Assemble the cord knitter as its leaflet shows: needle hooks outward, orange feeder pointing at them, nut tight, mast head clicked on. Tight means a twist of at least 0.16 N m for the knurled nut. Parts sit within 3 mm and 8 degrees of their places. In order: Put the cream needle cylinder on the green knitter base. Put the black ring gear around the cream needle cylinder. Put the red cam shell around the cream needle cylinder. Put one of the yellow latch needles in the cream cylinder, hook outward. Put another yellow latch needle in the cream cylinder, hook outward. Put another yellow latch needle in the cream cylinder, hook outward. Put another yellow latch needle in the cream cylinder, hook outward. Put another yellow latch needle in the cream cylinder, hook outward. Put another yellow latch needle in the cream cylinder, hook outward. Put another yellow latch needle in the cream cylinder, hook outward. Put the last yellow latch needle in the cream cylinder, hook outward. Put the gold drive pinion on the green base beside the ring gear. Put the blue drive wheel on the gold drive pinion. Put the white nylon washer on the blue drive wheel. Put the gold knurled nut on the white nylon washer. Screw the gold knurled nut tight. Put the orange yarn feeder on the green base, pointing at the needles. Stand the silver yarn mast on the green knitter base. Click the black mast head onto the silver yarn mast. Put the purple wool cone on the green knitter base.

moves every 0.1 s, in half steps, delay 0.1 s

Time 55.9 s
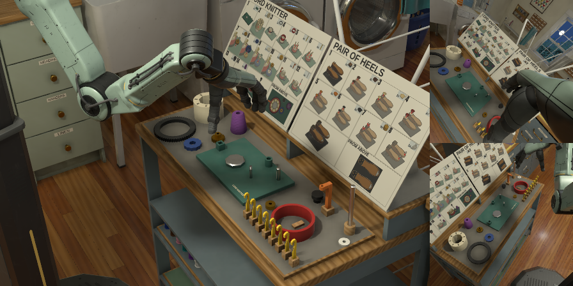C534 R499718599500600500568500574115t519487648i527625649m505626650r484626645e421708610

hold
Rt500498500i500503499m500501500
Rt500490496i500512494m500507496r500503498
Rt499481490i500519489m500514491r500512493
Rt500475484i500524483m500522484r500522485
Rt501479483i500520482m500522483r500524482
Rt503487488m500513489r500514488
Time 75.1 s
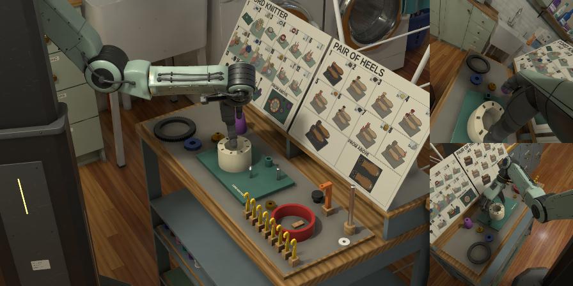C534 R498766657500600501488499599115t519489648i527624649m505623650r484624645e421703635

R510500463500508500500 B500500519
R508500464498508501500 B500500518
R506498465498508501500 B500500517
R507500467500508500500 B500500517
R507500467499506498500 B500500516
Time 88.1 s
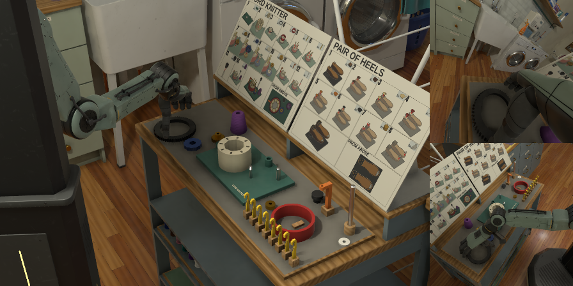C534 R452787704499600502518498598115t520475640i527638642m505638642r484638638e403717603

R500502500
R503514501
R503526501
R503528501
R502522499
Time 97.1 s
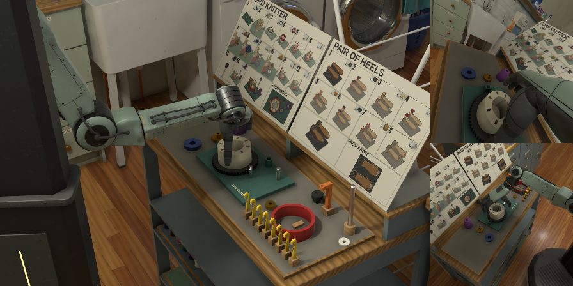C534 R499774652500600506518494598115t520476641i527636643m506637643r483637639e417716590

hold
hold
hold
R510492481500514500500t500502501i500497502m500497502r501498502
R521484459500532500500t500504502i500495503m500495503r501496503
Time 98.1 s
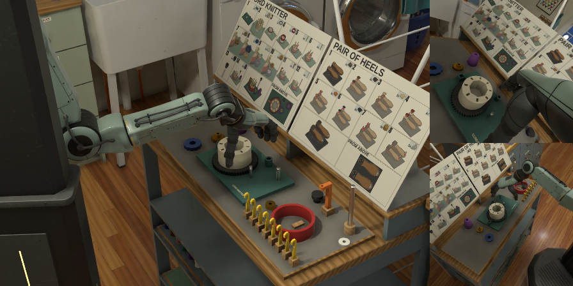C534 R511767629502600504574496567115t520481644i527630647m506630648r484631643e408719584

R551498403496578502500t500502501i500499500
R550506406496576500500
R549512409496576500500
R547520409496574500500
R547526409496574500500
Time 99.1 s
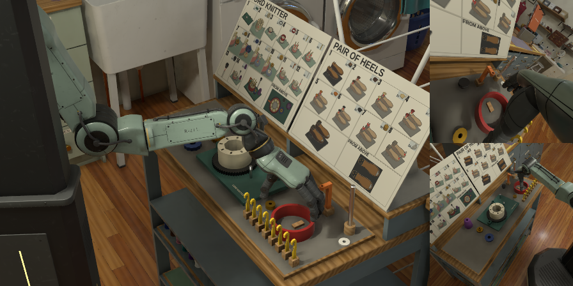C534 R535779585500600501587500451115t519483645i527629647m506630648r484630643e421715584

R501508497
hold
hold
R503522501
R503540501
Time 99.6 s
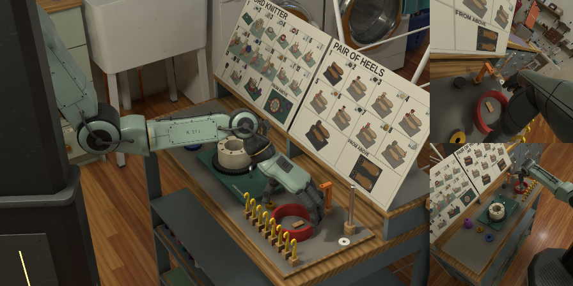C534 R536782585501600500586499450115t519483645i527629647m506630648r484630643e422714584

R501542502
R500532500
R499518498
R500506500500500500500
hold
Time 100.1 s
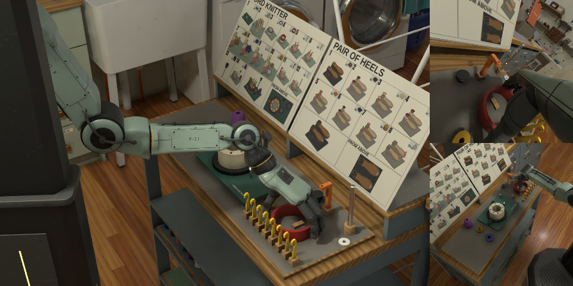C534 R536789585500600500586500450115t519483645i527629647m506630648r484630643e424714584

hold
Rt500501501i500498501m500499501r500498501
Rt500505502i500495502m500495502r500495502
Rt500508503i500492503m500492502r500492502
Rt500510503i500490502m500489501r500490501
Rt500501500i500501499m500501500r500497500
Rt500502500i500502499m500504499
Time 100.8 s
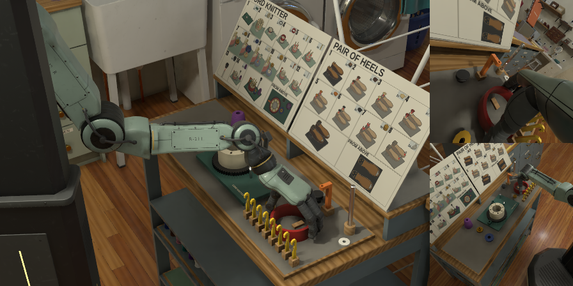C534 R536789585500600500586500450110t520490648i527620650m506620650r484621645e424714584

Rt500504501i500501501m500500501r500502500
Rt500512503i500491503m500492501r500497500
Rt500512503i500490502r500493500
Rt500512503i500490502m500495500r500492500
Rt500514502m500496500
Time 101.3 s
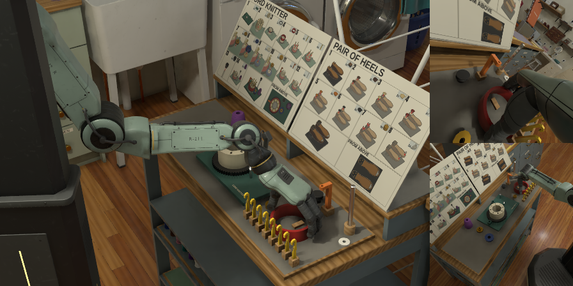C534 R536789585500600500586500450108t519493649i527620650m506620650r484617645e424714584

R499496498t500515502m500495500
R499468498t501516502i499492501
R499434503
R493406517500498500500t500515502i499490502m500493500
R480400535500494500500t499516502m500492500
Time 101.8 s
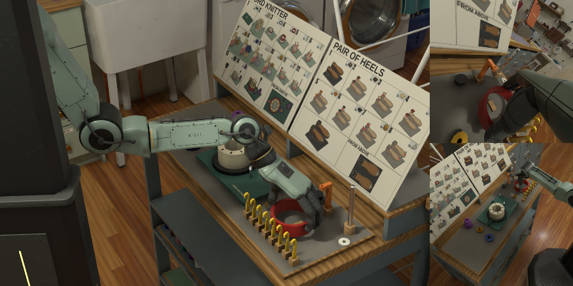C534 R536779585500600500586500450105t520495649i527620650m505620650r484614645e421715584

R466428568500488500500t499517502i500489502
R450464599499486503500t499518502
R444484613499484503500t500519502i500488502m501491500
R443490614501482502500t500521502i499488502
R442492612501482502500t500522502
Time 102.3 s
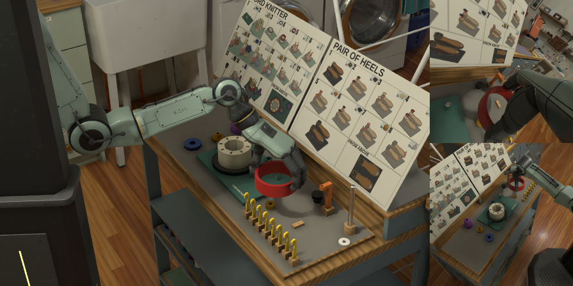C534 R524766608501600499592499460105t520495649i528619650m505620650r484614645e412718588

R440494613501484502500t500520502
R441496615501484502500t499519502
R443498614501482502500t499518502i499489502
R443500611501482502500m500492500
R446502603503484501500t500517502i499490502
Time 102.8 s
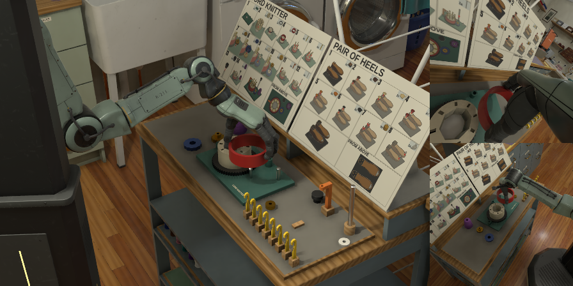C534 R507765639501600499597499475105t520495649i527619650m505620650r484614645e406718594

R461512575503488501500
R477520546501492502500
R491514521
R498504505
hold
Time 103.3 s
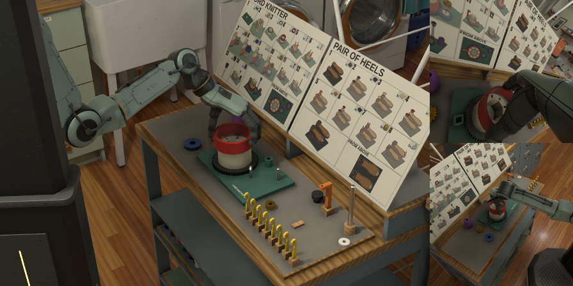C534 R500768653500600499599500483105t520495649i527620650m505620650r484614645e405718596

hold
R500504504
R504508507501500497500
R504506507
hold
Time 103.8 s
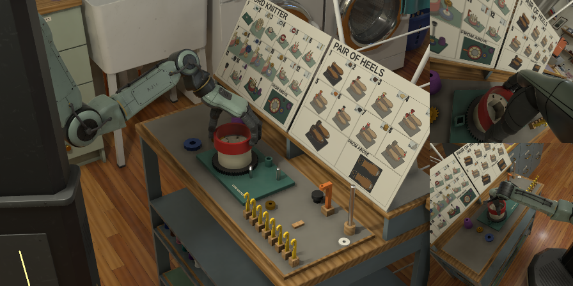C534 R500769654501600500599499483105t520495649i527620650m505620650r484614645e406718597

R500500500
R499502498
R499506498
R500506500
R500506500
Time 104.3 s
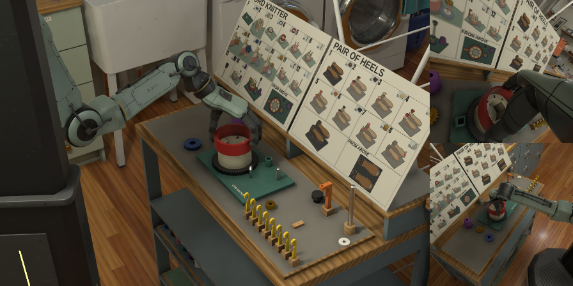C534 R500770654501600500599499483105t520495649i527620650m505620650r484614645e405718597

R500506500t499516502m501492500
R500504500
R500502500
hold
hold
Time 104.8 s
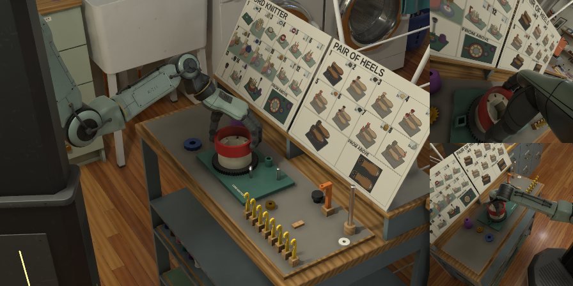C534 R500771654501600500599499483105t519495649i527619650m505620650r484614645e405718597

R500514500
R500530500
R500538500
R498536501
R498532501
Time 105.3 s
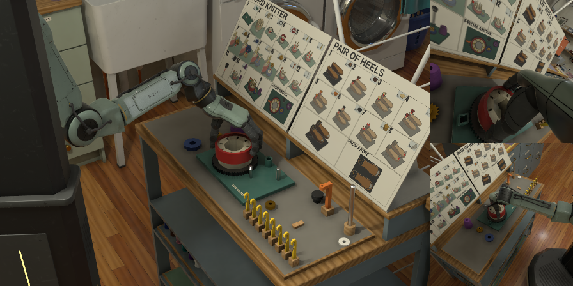C534 R500779654501600500599499483105t519495649i527619650m505620650r484614645e406718597

R500524500
R500512500500500500500
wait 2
Rt500508501i499495501m501496500
Rt499500500i500499500m500499500
Rt500499500i500501500m500501500r500501500
hold
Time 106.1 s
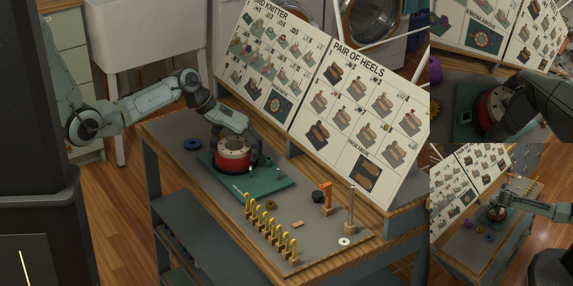C534 R500782654501600500599499483110t519492649i527622649m505621650r484615645e406718597

Ri500501500m500501500r500502500
Rt500500501i500501500m500502500r500502500
Rt500496499i500500501m500505500r500506500
Rt501491497i500508497m500508498r500511500
Rt501490497i500508497m500506499r500512499
Rt500495498i500510496m500503499
hold
Ri500505498
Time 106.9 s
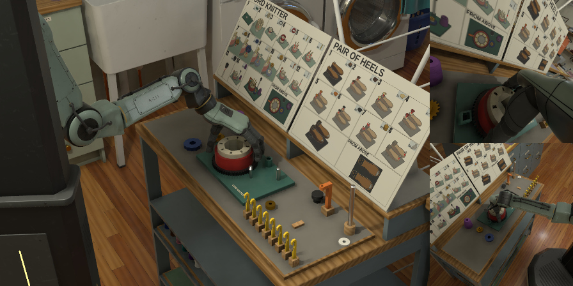C534 R500782654501600500599499483115t520483646i527631647m505629649r484629644e406718597

Ri500496501
hold
R500492500i500496501
R500480500
R500468500
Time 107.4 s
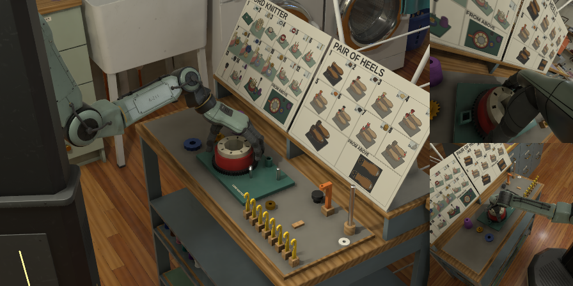C534 R500780654501600500599499483115t519484646i527628647m505629648r484629644e406718597

R500460500
R500458500
R500464500
R500476500
R500490500
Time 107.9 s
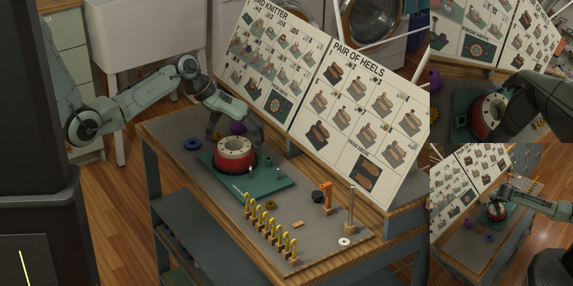C534 R500771654501600500599499483115t519484646i527628647m505629648r484629644e405718597

hold
R500500500
hold
Rm500498500
Rt501501501i498499501m500482500r500491501
Rt500502501i495498501m501444483r500455496
Rt500503502i493497501m502431456r502424465
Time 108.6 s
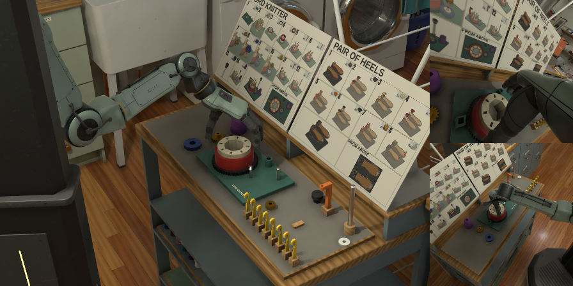C534 R500770654501600500599499483112t520484646i525628648m505604646r484613645e406718597

Rm502449449r502435442
Rr503468443
Ri499499500
Rm501498492
Rm500499494r500500497
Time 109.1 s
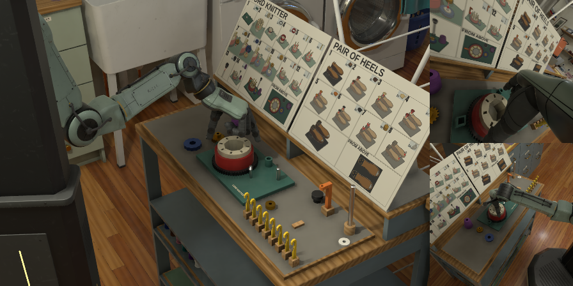C534 R500770654501600500599499483083t519487647i520625648m508553594r486548581e406718597

Rt500505501i500495501m500500495
R500500496500502500500t500509502i500490502
R500498491500504500500t500511501i500488501
R501498486502506499500t500511500i500489500
R501498481502508499500t500510500i500490500
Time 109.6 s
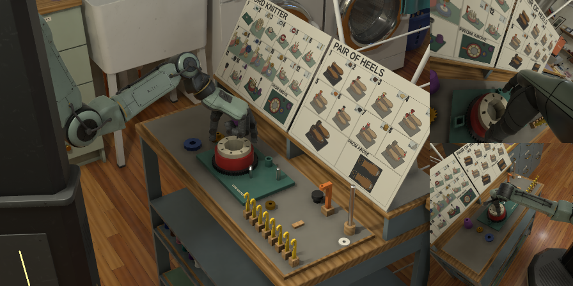C534 R500770652501600500598499480064t520499649i520611650m508553590r486548580e405718596

R501500477503510501500t500510500i500490500
R501500472504512500500t500510500i500489500
R502498470504512498500t500511500i500489500
R501498468504514498500t500510500i500489500
R501498463504516498500t500510500i500489500
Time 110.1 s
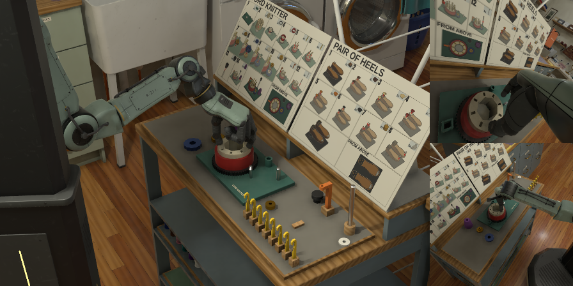C534 R501770645502600504595499469040t519515649i520594650m508553589r486548580e403719593

R501498459504516498500t500510500i500489500
R503498458504518498500t500510500i500489500
R503498458504518498500t500510500i501489500
R501498459504518498500t500510500i501489500
R501498459504518498500t500510500
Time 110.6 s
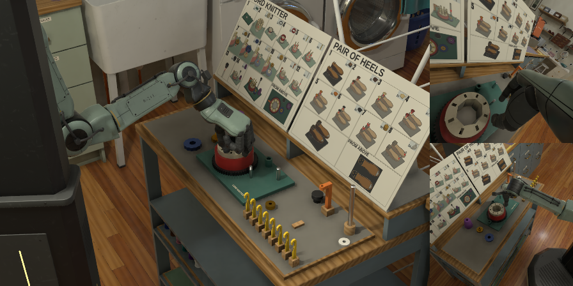C534 R502769634505600507589499454016t519530649i521578650m508552589r486548580e400720589

R503498458504518498500t500511500i500495500
R503498458504518498500t500501499
R501498459504518498500t501509497i502489497m500500498r500500498
R501498459503516496500t500502500i500498500m500500501r501500500
R503498458503516496500t500503499i500498499m500500501r501500500
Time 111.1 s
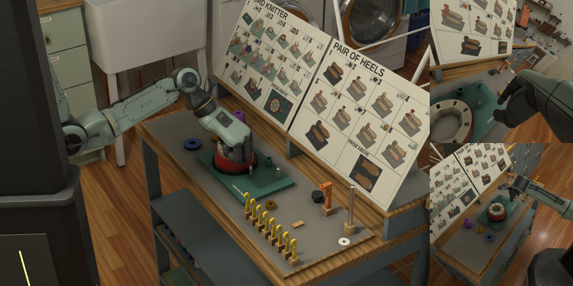C534 R502769622508599510580500439000t520541647i522567649m508553588r487548579e398720586

R501498459503518496500t501511497i502490497m500500498r500501498
R501498459503518496500t500499501i500502501m501500500r499500501
R501500459504518498500t500499501i500502501m501500500r499500501
R501498459504518498500t499494502i498508502m500500502
R501498459503518496500t500498501
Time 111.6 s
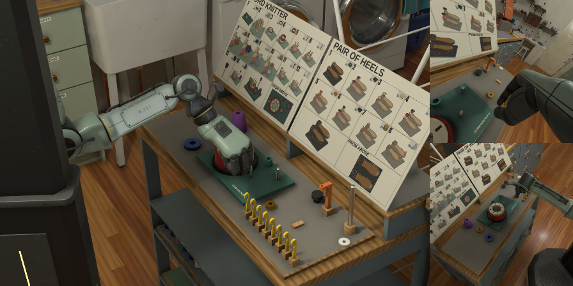C534 R503768611513598512568500427000t520542648i522569650m508552589r486548580e396721584

R502498461502518495500
R502498461503518496500
R501498463501516497500
R501500468501514497500
R501500472501512497500
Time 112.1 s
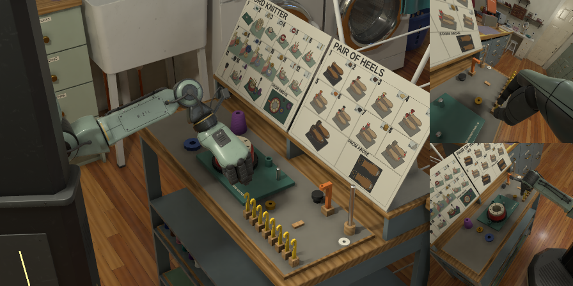C534 R504768600518598512556500417002t520541649i521571650m508553590r486548580e394721582

R502502474501510497500
R503506480501510497500
R501510486
R503510492499504498500
R503510496
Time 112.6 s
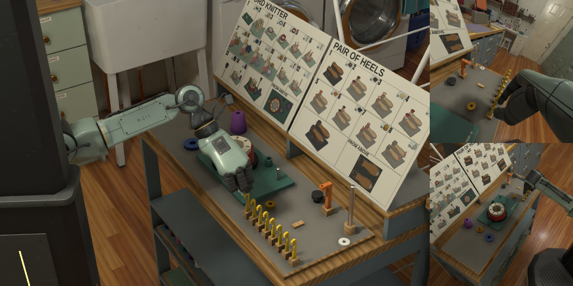C534 R505770595521597512550500413002t520541649i521571650m508553590r486548580e394721582

hold
R500502500
hold
hold
R504514503500506500500
R506526503500510500500
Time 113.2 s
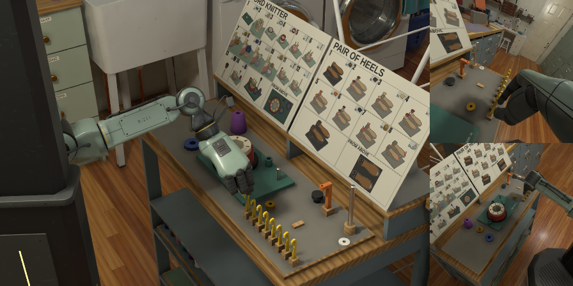C534 R505771595521597511549499413002t520541649i521571650m508553590r486548580e395721582

R506526503
R505520504500502500500
R501512502
hold
hold
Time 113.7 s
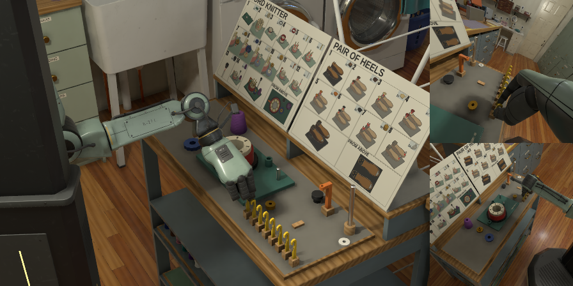C534 R506776596522597510545499411002t520541649i521571650m508553590r486548580e397721583

hold
Rt500503500i500499500
Rt500506500i501496500
hold
Rt500505500i501496500
Rt500505500i500496500
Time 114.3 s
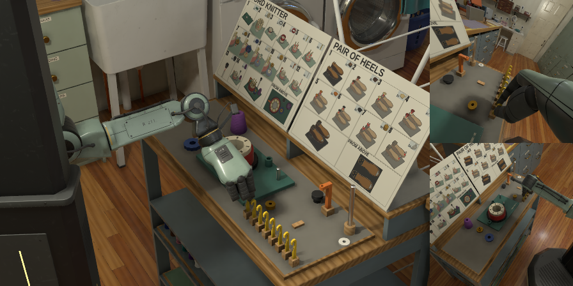C534 R506776596522597510545499411000t520546649i522568650m508553590r486548580e397721583

Rt500503499i500498499m500500499
Rt500506497i500494497m500500497r500500498
Rt501510496i502490496m500499496r500500496
Rt501510496m500500496
Rm500500496r500500496
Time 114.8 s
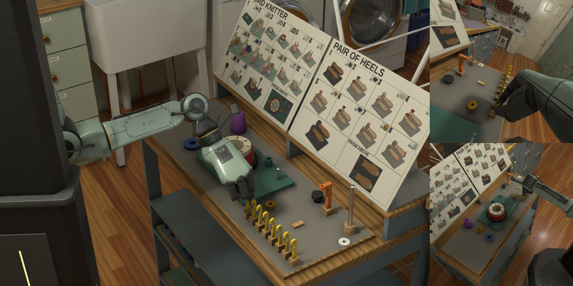C534 R506776596522597510545499411000t520548648i522567650m508552587r486549577e397721583

R500496500m500500496r500500497
R501476502m500500496r500501497
R500454504m500500496r500501497
R493432529500502500500
R482422557m500500496r500501497
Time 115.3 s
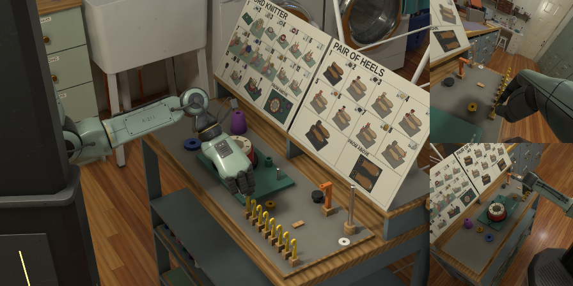C534 R506769597522597510545499411000t519548648i522567650m508553580r486549572e397721584

R476428587500502500500
R471440608500504500500m500501497r500501497
R466458620498504501500
R464474625499504503500
R463488626501506502500
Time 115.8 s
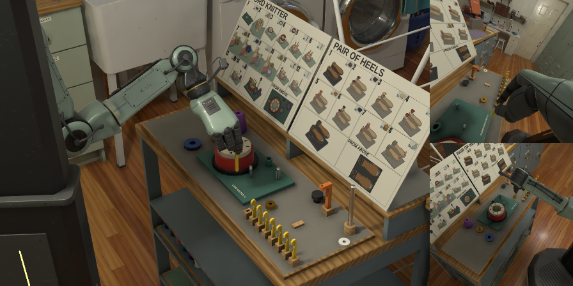C534 R498753623523597508542498409000t519548648i522567650m508554576r486551568e404719594

R466498620501504502500
R474512588499502503500
R483520554501502502500
R491516525
hold
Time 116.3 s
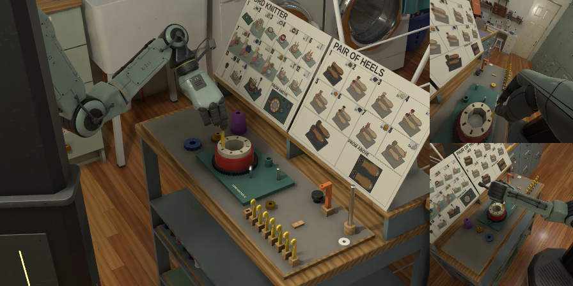C534 R491755647523597507538498408000t519548648i522567650m508554576r486551568e407716604

hold
R500500500
hold
R499506503497504499500t503509497i501490496r500501499
R498510501496508497500
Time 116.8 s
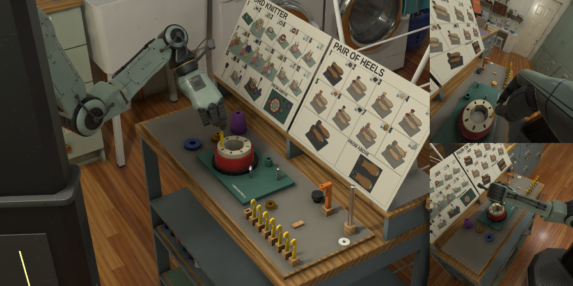C534 R491755647523597507538498407000t519548648i522567650m508554576r486551568e408715605

R500508500
R500506500
R500506500t502506498i501494498
R500506500t501503499i500497499r500500501
R500508500m500500502r500499502
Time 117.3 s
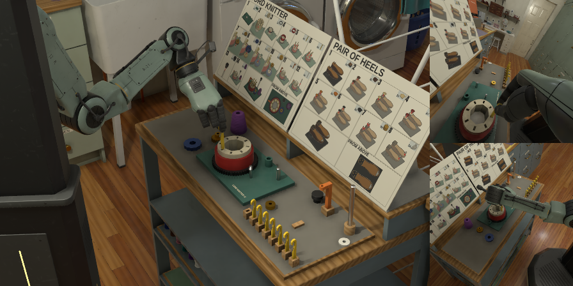C534 R491757647524597505535496406000t520547648i522566649m508554576r486552567e408715606

R500508500r500499503
Rm500500502
hold
R500500500
hold
R500504500
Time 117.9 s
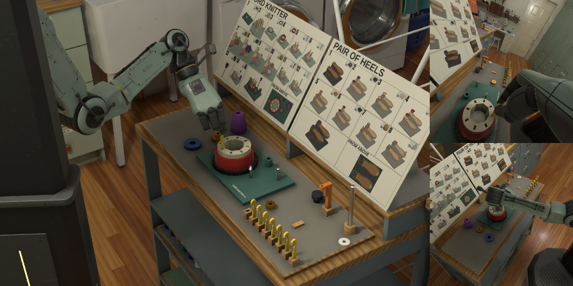C534 R491759647524597505535496406000t520547648i522567649m508554578r486551570e408715605

R500516500
R499530498
R499532498
R500526500m500499501r500500501
R498514501
